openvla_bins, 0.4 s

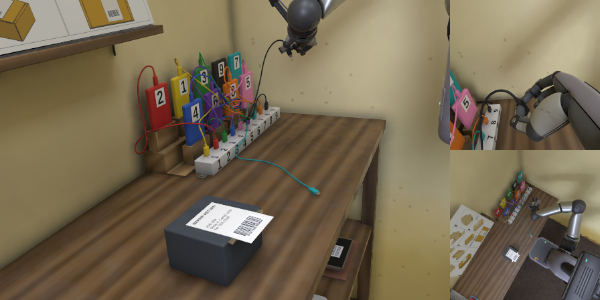R 158 -249 1046, -43 39 82, 79 -28 55, 2, tips 15 28 90, 15 49 92, 6 38 53, -8 36 47. Base. Camera 419, -8 -92 -38

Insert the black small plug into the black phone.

94 103 174 158 86 144 1 128 128 128 128 128 128 128 128 128 128 128 128 128 128 128
